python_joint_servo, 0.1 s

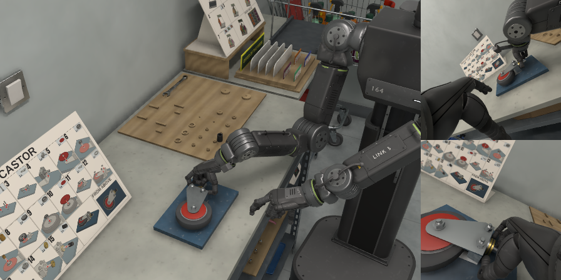R joints 21 -2 19 95 -34 -81 66, 550 -392 31, 32 4 -95, 11 -99 -1, 24, tips 13 14 91, 13 64 92, 5 37 62, -9 33 55, -18 33 50. L joints 103 -6 -142 68 60 9 63, 590 -148 116, 13 -26 -96, -43 85 -29, 81, tips 13 10 103, 20 -86 105, 5 -90 106, -8 -34 55, -18 -33 50. Torso joints 771. Base. Camera 1311 148 938, -66 -44 -61, -55 83 0
right.servo_j([0.367, -0.030, 0.326, 1.654, -0.587, -1.417, 1.149])
right.gripper.move(0.024)
right.move_thumb(0.013, 0.014, 0.091)
right.move_index(0.013, 0.064, 0.092)
right.move_middle(0.005, 0.037, 0.062)
right.move_ring(-0.009, 0.033, 0.055)
right.move_little(-0.018, 0.033, 0.050)
left.servo_j([1.805, -0.102, -2.472, 1.190, 1.056, 0.157, 1.108])
left.gripper.move(0.081)
left.move_thumb(0.013, 0.010, 0.103)
left.move_index(0.020, -0.086, 0.105)
left.move_middle(0.005, -0.090, 0.106)
left.move_ring(-0.008, -0.034, 0.055)
left.move_little(-0.018, -0.033, 0.050)
torso.move(0.771)
base.move(0.000, 0.000, 0.000)

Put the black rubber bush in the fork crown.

right.servo_j([0.374, -0.045, 0.345, 1.675, -0.597, -1.426, 1.119])
left.servo_j([1.804, -0.101, -2.471, 1.190, 1.055, 0.157, 1.106])
left.gripper.move(0.080)
left.move_index(0.020, -0.089, 0.104)
